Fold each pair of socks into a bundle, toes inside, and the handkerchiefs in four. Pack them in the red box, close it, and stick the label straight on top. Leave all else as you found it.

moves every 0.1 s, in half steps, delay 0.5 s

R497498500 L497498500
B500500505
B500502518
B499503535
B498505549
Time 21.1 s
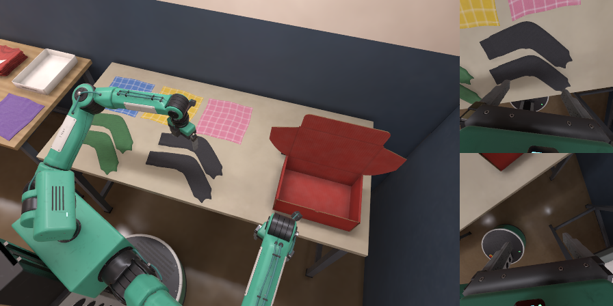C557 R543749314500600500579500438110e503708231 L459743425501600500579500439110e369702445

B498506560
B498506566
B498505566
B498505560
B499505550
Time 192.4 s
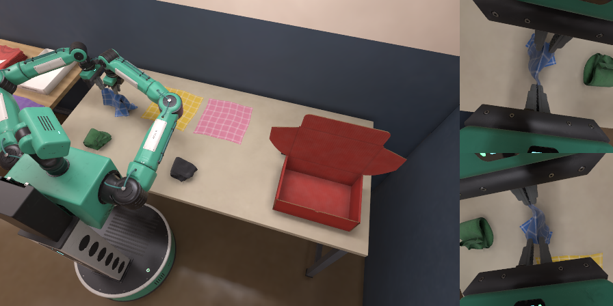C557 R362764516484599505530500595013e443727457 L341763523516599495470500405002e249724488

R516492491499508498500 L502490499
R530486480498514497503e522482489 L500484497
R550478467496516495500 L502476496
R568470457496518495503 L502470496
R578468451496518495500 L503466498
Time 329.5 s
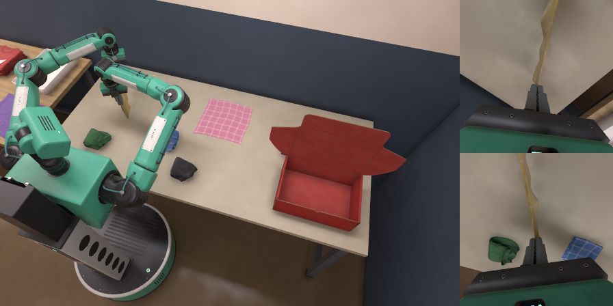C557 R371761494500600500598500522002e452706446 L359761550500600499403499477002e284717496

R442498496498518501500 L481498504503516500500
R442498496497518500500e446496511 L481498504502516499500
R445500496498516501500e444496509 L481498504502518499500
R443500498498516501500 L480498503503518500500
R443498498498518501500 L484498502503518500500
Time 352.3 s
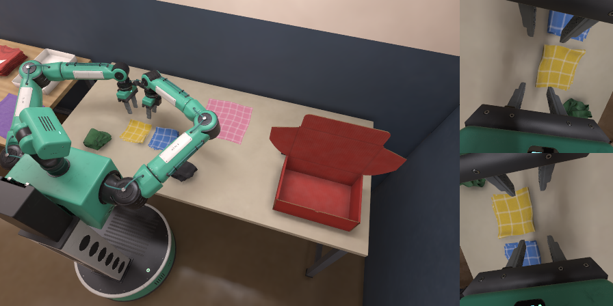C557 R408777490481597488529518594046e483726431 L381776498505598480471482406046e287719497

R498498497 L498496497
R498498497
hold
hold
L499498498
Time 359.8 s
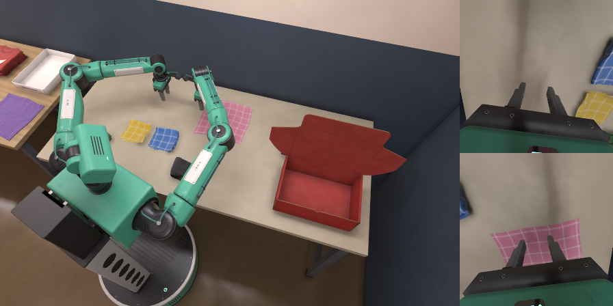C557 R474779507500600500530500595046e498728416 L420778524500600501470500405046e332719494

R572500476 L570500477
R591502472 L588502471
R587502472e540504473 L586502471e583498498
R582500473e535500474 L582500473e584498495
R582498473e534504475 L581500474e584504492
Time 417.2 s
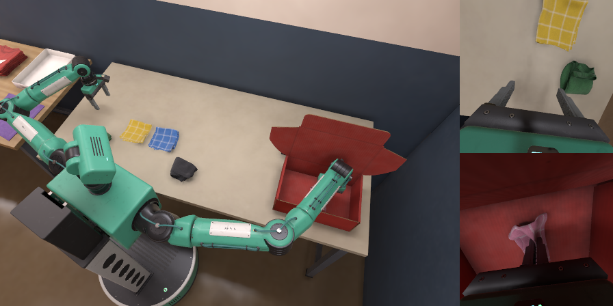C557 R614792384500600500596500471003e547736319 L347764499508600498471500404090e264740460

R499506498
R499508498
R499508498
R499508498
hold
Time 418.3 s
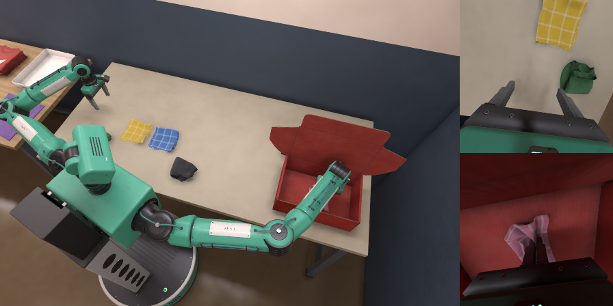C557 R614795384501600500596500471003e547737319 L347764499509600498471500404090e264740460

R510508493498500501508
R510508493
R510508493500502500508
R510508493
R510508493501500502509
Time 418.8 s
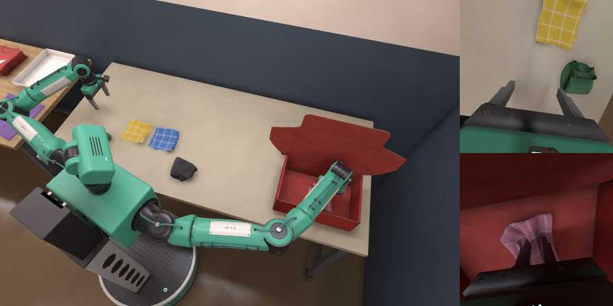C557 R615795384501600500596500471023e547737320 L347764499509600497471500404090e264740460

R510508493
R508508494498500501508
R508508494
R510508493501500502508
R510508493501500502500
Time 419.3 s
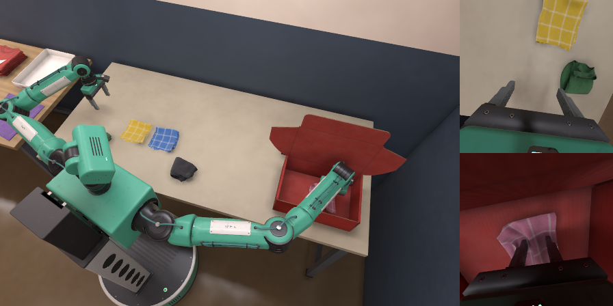C557 R618795383501600500595499470046e547738322 L347764499509600497471500404090e264740461

R510508493500500503508
R510508493
R508508494
hold
R501508494501500502500
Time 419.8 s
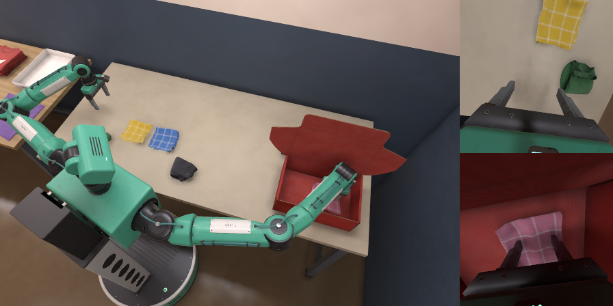C557 R620795383501600500596499470062e548738323 L347764499509600497471500404090e264740461

hold
hold
R502498496e499492508
R502488496
R500474497
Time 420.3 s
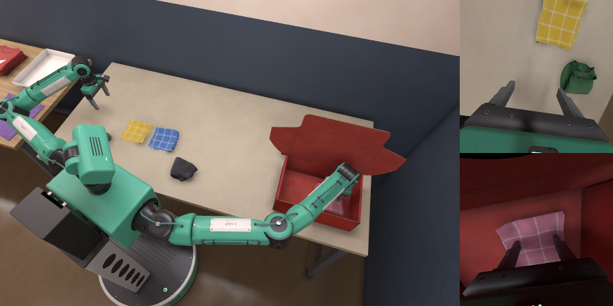C557 R622795382501600500596499470069e548738325 L347764499509600497471500404090e264740461

R496458498
R492438499
R486424501
R480418503
R474418502
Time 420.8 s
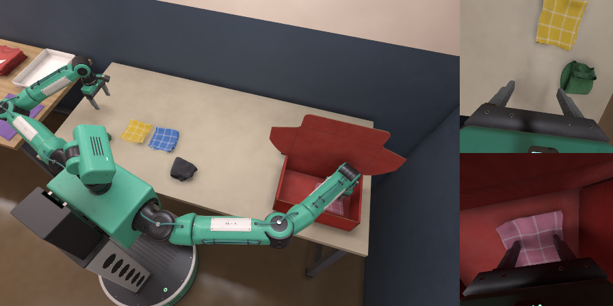C557 R622794382500600500596500470070e548736325 L347764499508600497471500404090e264740460

R466428505e494474489
R456442508e495476484
R444452512e495486476
R434456515e495492474
R427464520e495492476
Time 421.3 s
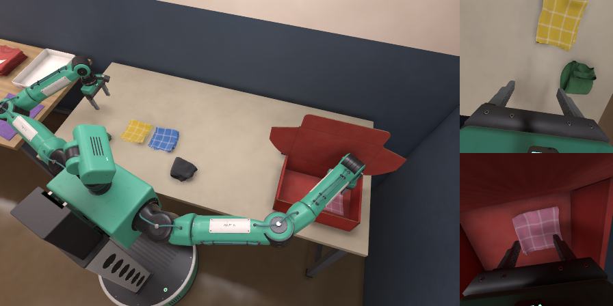C557 R619776382500600500596500470070e547731324 L347764499508600498471500404090e264740460

R423472520
R421480522
R421488522
R415490524498500501500
R411492524
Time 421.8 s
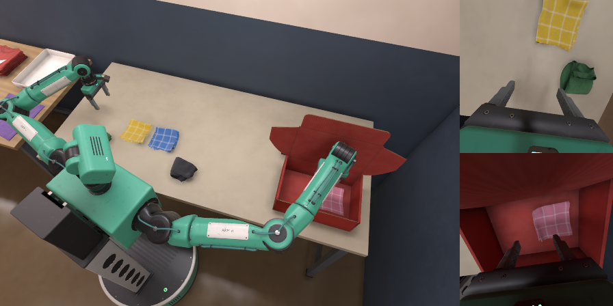C557 R605762386500600501595500470070e545727317 L347764499508600497471500404090e264740460

R408492527e497494492
R406494528e497488500
R406494528
R406498528
R406500528
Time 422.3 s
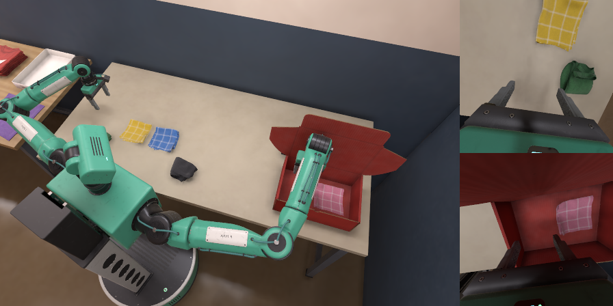C557 R583758393501600500595499470070e544727312 L347764499508600497471500404090e264740460

R406502531
R404504532
R404506535e501480532
R405508537e500476537
R403510538e500478547
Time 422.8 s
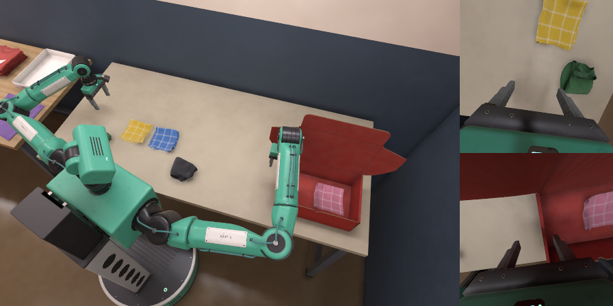C557 R559757400501600500595499470070e544725311 L347764499508600497471500404090e264740460

R403512538e500480553
R403512538e498478557
R404510539e495476564
R404510539e493476568
R404510539e490476573
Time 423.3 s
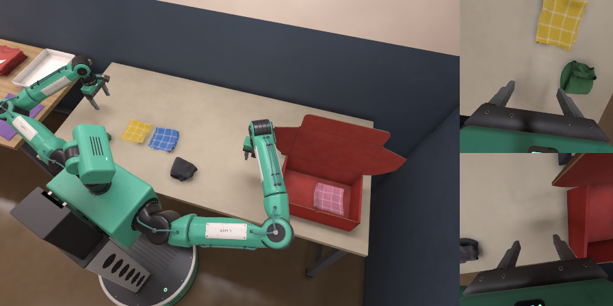C557 R533759410501600500595499470070e544721318 L347764499508600498471500404090e264740460

R404512539e486476578
R407512540e481476582
R406512541e476478585
R406512541e472480589
R406514541e467482590
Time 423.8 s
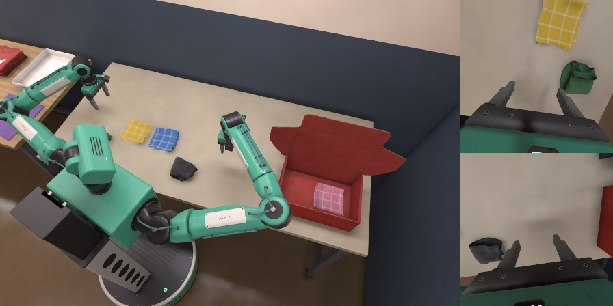C557 R507762421500600500595500470070e543715334 L347764499508600497471500404090e264740460

R407514543e461484592
R408514541e456488588
R412512539e452490586
R413510538e450492583
R415510536e446492578
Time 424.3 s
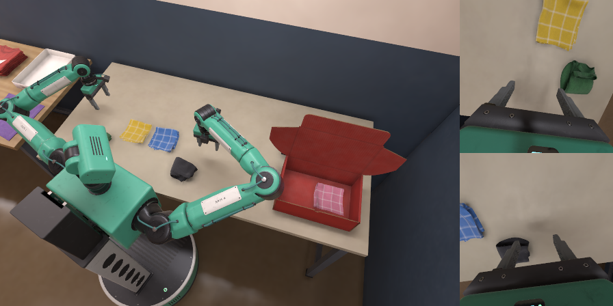C557 R481766433500600500595500470070e538708356 L347764499508600497471500404090e264740460

R416512535e444496575
R419510536e443500570
R421510534e440502567
R422510533500500500500e440502563
R424508532e439504558
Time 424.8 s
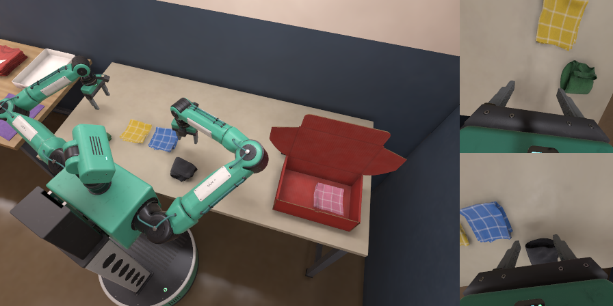C557 R457770444500600500595500470070e526704379 L347764500508600497471500404090e264740460

R424508532e439508556
R432510529501500502500e442508549
R458506517
hold
hold
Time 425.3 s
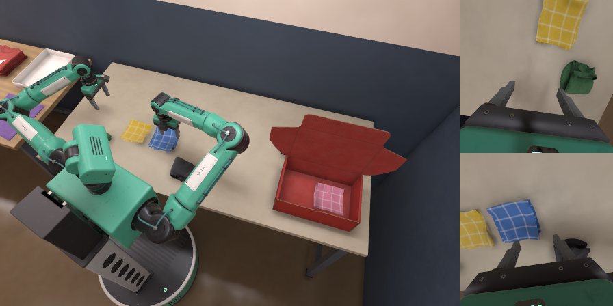C557 R435773455501600500595499470070e510703398 L347764500508600497471500404090e264740460

hold
hold
hold
hold
R502498496
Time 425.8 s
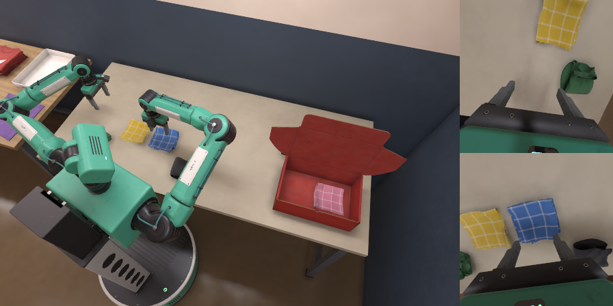C557 R423775460500600500595500470070e498704407 L347764499509600497471500404090e264740461

hold
hold
hold
R507532510
R516562521
R518572524
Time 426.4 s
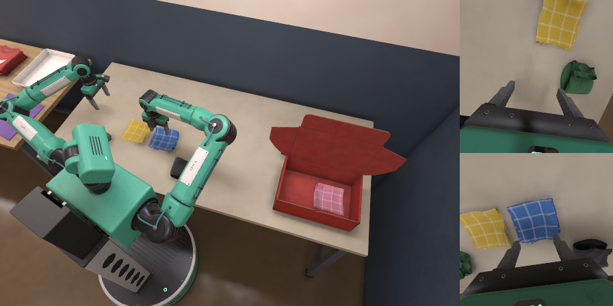C557 R423775460500600500595500470070e498704407 L347764499509600497471500404090e264740460

R514560519e499532516
R510550513e497524512
R506540505
R504530502
R503522500
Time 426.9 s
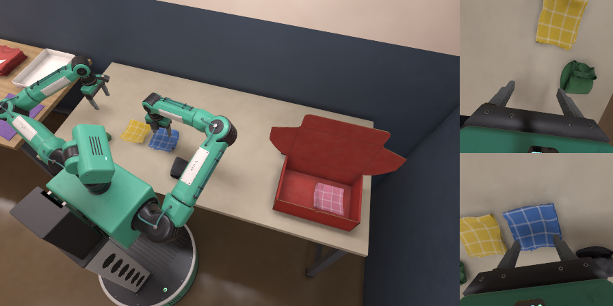C557 R425783463500600500595500470070e499708409 L347764500509600497471500404090e264740460

R500516497
R500510497
R500510497
hold
hold
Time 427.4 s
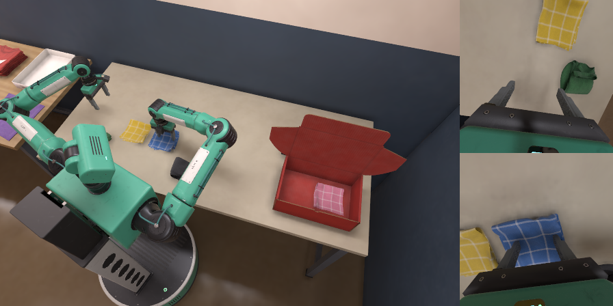C557 R427795466500600500595500470070e499715412 L347764499509600497471500404090e264740460

hold
R500512497498500501495
R498512497
R496512498500500500494
R493512498
R492512499498500501494
R492512499
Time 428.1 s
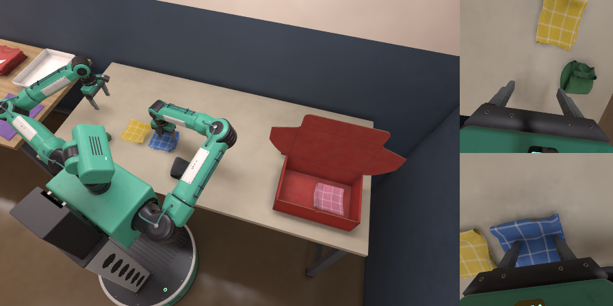C557 R427796466500600500595500470070e499716412 L347764499509600497471500404090e264740461

R492512499500500500494
R492512499
R493512498500500500494
R493512498
R493512498498498501495
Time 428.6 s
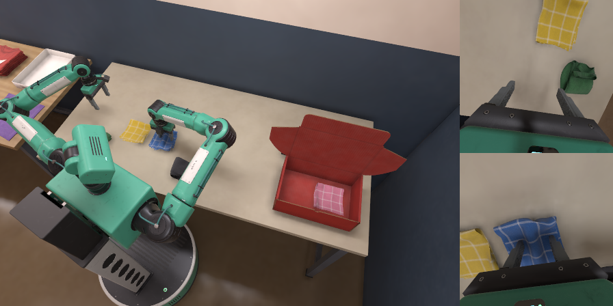C557 R426796466500600500595500470053e498716413 L347764499509600498471500404090e264740461

R492512499
R492512499500500500494
R492512499
R493512498498500501494
R493512498498500501500
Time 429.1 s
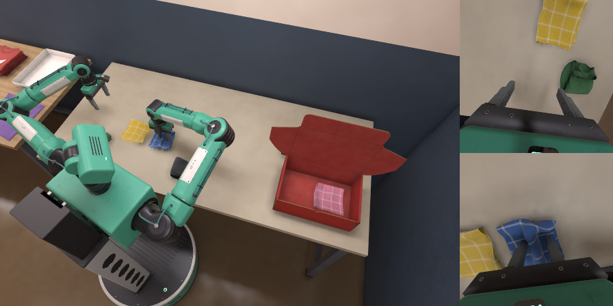C557 R425796467501600501595500470041e497716414 L347764499509600497471500404090e264740461

R493514498500500500494
R492514499
R492514499498500501493
R493514500
R494514499500500500495
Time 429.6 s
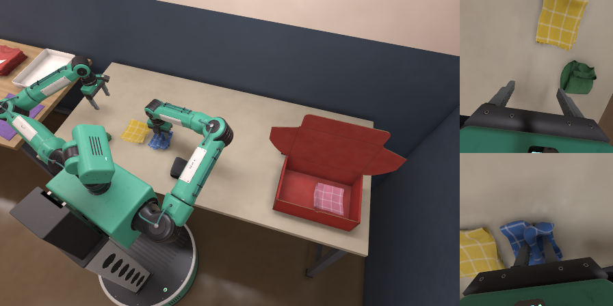C557 R423796467500600500595500470025e495717415 L347764499509600498471500404090e264740461

R492514499
R492514499500500500495
R492514499498500501495
R493514498
hold
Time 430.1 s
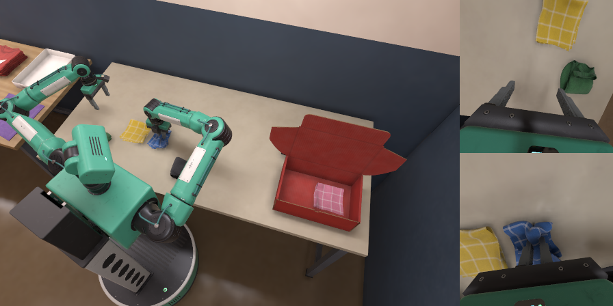C557 R421796468500600500595500470013e494717416 L347764499509600498471500404090e264740461

hold
R498514497
hold
hold
R498506497
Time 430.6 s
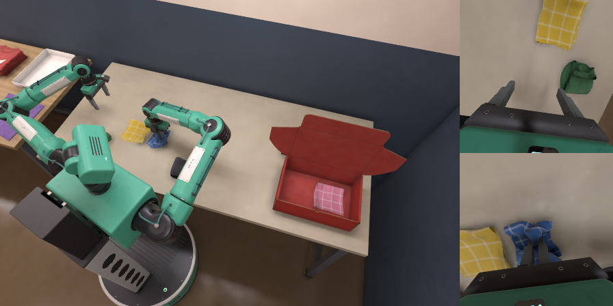C557 R420796469500600500595500470009e493718416 L347764499509600498471500404090e264740461

R498498497e494496502
R498490497
R499482496
R502476496
R502474496
R500472497
R500470497
R500466497
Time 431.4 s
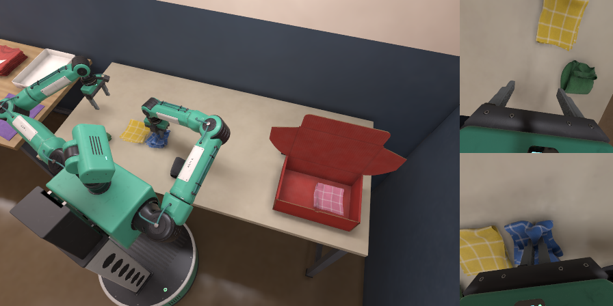C557 R419795469500600500595500470008e492716416 L347764500509600497471500404090e264740460

R500468497
R502480499
hold
hold
hold
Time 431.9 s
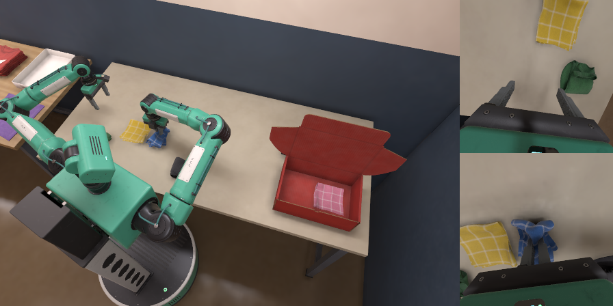C557 R419788468500600500595500470008e493713415 L347764500509600497471500404090e264740460

hold
R504478492e498486494
R509456488e505474486
R514450485
R518456481
R523460480
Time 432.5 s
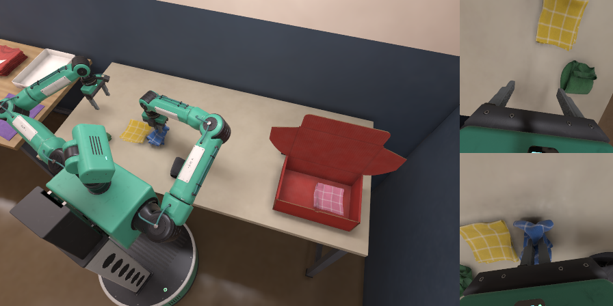C557 R419785469500600500595500470008e493712414 L347764500509600497471500404090e264740460

R529462478
R534464475
R540466473
R547470470e534484465
R547476470499498498500
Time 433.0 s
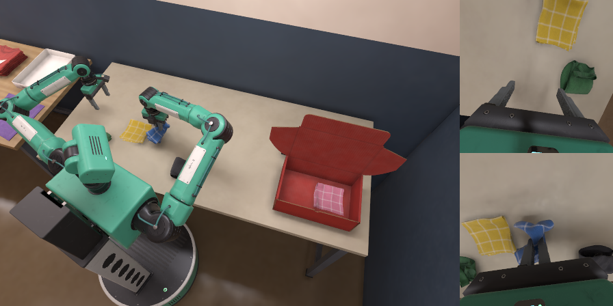C557 R422776466500600500595500470008e496706410 L347764499509600497471500404090e264740460

R530484480
R511494492
hold
hold
hold
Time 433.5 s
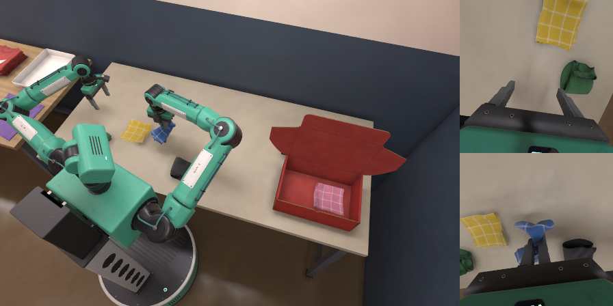C557 R432767460500600500595500470008e504702402 L347764499509600497471500404090e264740460

hold
hold
hold
hold
hold
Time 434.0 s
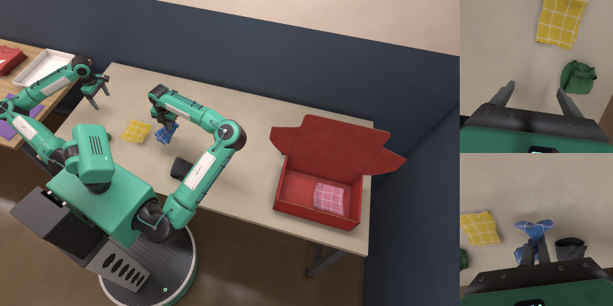C557 R435765457500600500596500471008e507701399 L346764500509600497471500404090e264740460

hold
hold
R533486480
R565476464
R580472457e556494435
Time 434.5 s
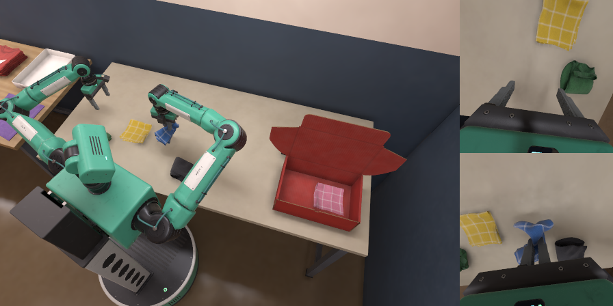C557 R435765457500600500596500471008e507701399 L347764499509600497471500404090e264740460

R579474458
R576474461
R574476462
R574478459
R574480459e541504434
